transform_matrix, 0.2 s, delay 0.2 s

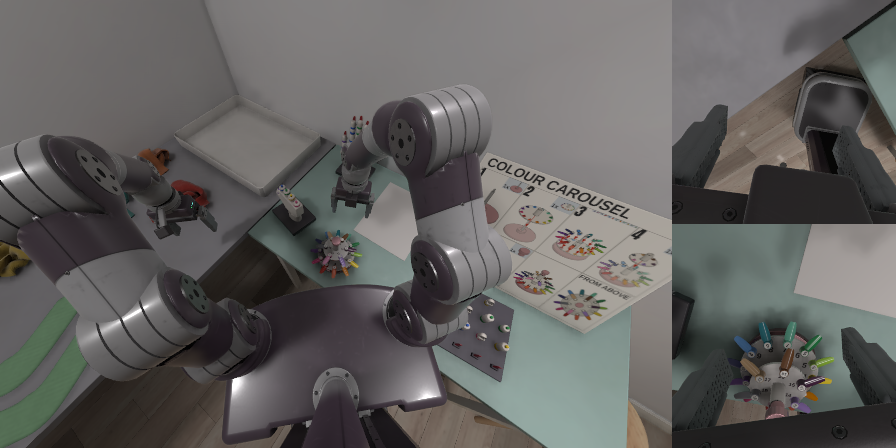R 395 -111 156, -1 1 -100, -33 -94 -1, 94. L 379 352 183, 1 0 -100, 0 -100 0, 94. Base. Camera 9 -8 751, 50 -7 -86, -14 -99 0
right matrix: 0.944 -0.331 -0.011 0.395 -0.331 -0.944 0.014 -0.111 -0.015 -0.009 -1.000 0.156; gripper: 0.094
left matrix: 1.000 -0.001 0.008 0.379 -0.001 -1.000 0.002 0.352 0.008 -0.002 -1.000 0.183; gripper: 0.094
base: 0.000 0.000 0.000

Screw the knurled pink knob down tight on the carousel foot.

right matrix: 0.944 -0.331 0.001 0.451 -0.331 -0.944 0.003 -0.152 0.000 -0.004 -1.000 0.152
left matrix: 1.000 0.000 0.008 0.379 -0.001 -1.000 0.003 0.352 0.008 -0.003 -1.000 0.183
